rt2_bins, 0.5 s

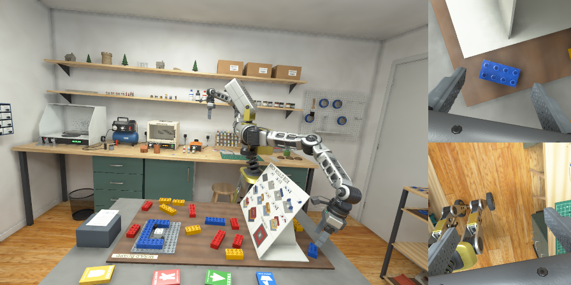R 297 -358 1283, 0 0 -100, 0 -100 0, 110. L -117 653 905, 28 -16 -95, -51 -86 -1, 84. Base. Camera 373 1304 1379, -8 -98 -18, -100 7 7

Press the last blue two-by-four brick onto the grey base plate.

0 128 128 128 128 128 128 0 131 124 115 126 125 122 60 128 128 128
